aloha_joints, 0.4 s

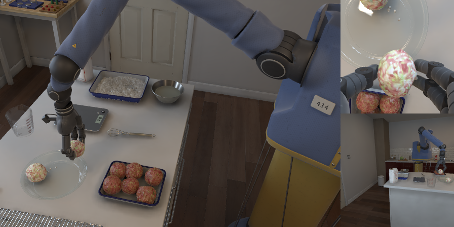R joints -23 120 -15 99 -46 25 -100, 553 -781 1028, -3 5 -100, -86 -50 0, 53, tips 0 -39 177, 15 37 178, -15 37 178. Torso joints 805. Base. Camera 1088 -60 1890, -67 -40 -62, -55 83 6
[-0.406, 2.099, -0.261, 1.726, -0.804, 0.429, -1.749, 0.35, 0.000, -0.039, 0.177, 0.015, 0.037, 0.178, -0.015, 0.037, 0.178, 0.805, 0.000, 0.000, 0.000]

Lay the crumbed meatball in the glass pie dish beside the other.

[-0.514, 2.146, -0.152, 1.725, -0.763, 0.374, -1.829, 0.25, 0.000, -0.034, 0.176, 0.015, 0.033, 0.177, -0.015, 0.033, 0.178, 0.807, 0.000, 0.000, 0.000]
